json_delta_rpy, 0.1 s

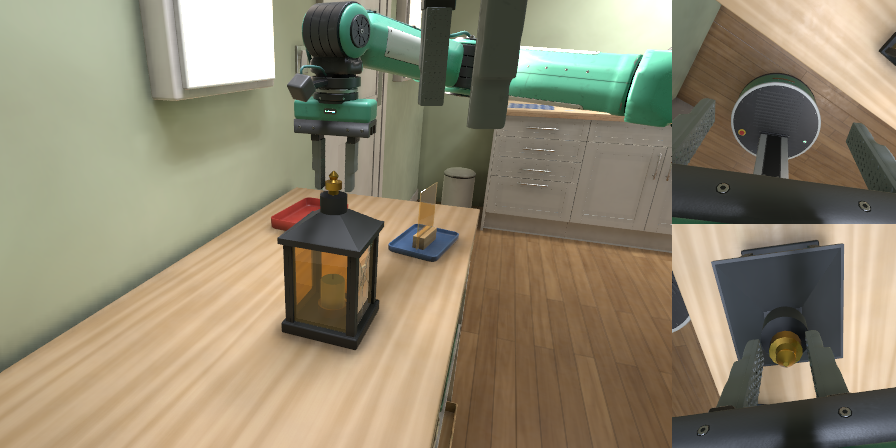R 638 -274 249, 0 -1 -100, 93 -38 0, 36. L 576 50 403, 0 0 -100, 0 -100 0, 110. Camera 686 373 434, -7 -93 -37, -100 7 1

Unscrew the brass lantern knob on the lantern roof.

{"right": {"position": {"x": 0.3, "y": -0.2, "z": -0.2}, "grip": 0.16}}
